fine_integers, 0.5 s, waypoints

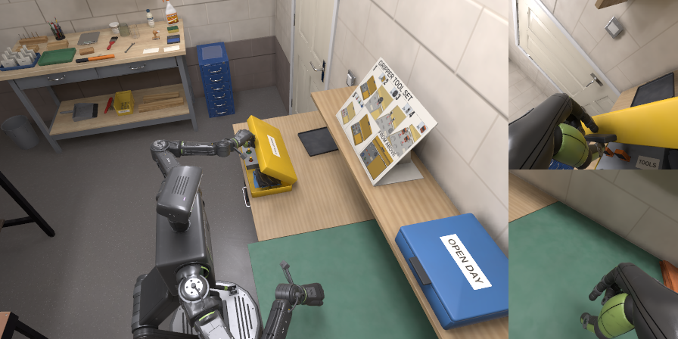R 439 -212 131, 0 21 -98, 100 1 0, 11, tips 15 28 124, 15 65 125, 6 43 74, -10 40 66, -21 39 60. L 368 598 212, 41 41 -82, -63 -52 -57, 6, tips 15 -31 124, 15 -62 125, 6 -44 74, -10 -40 66, -22 -39 60. Base. Camera 207 -699 1397, 8 68 -73, 98 -18 -6
43909,-21189,13101,-20968,-21279,-2198,1078,1508,2836,12444,1495,6492,12537,627,4336,7416,-965,4013,6604,-2137,3926,6003,36848,59834,21155,-23177,10722,-2782,619,1493,-3149,12425,1548,-6182,12548,642,-4354,7417,-973,-4020,6601,-2168,-3897,5976,0,0,0

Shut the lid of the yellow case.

43903,-21186,13075,-20958,-21262,-2203,1077,1527,2786,12449,1465,6498,12536,619,4323,7411,-970,4012,6616,-2119,3928,6008,34563,59744,18302,-22691,10146,-3462,508,1500,-3159,12374,1487,-6191,12521,610,-4374,7382,-992,-4029,6563,-2153,-3895,5929,-1,4,0
